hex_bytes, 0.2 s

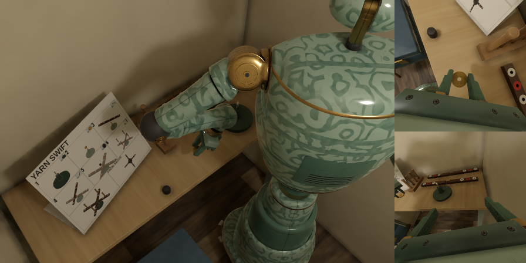R 494 1036 949, -68 49 54, 62 0 78, 110. L 1 1169 794, -47 88 -6, -12 0 99, 33. Base. Camera 1261, 0 80 60, 100 0 0

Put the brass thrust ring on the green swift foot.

80080080080080080000072C8F17117207FF99ACAF800800800
